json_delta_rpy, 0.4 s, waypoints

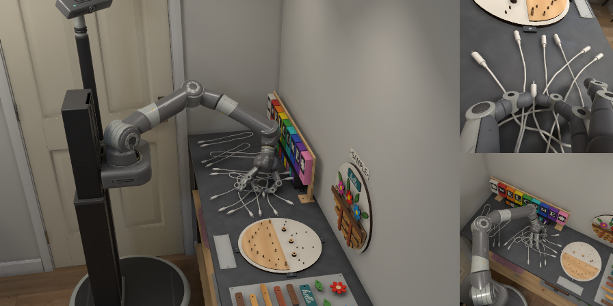R 640 -87 863, -23 -56 -79, -97 17 16, 3, tips 0 -19 160, 30 98 175, 0 8 162, -30 106 170. Base. Camera 215 -1890 2144, 13 85 -50, 99 -16 -1

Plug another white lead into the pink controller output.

{"arm": {"position": {"x": -0.7, "y": -2.7, "z": -4.8}, "rotation": {"roll": -0.7, "pitch": -1.4, "yaw": 0.7}, "grip": 0.00, "thumb": {"thumb_x": 0.0, "thumb_y": 3.2, "thumb_z": -3.9}, "index": {"index_x": 0.0, "index_y": 18.5, "index_z": -11.6}, "middle": {"middle_x": 0.0, "middle_y": 1.1, "middle_z": -5.9}, "ring": {"ring_x": 0.0, "ring_y": 10.2, "ring_z": -6.1}}, "base": {"forward": 0.0, "left": 0.0, "turn_left": -0.1}}
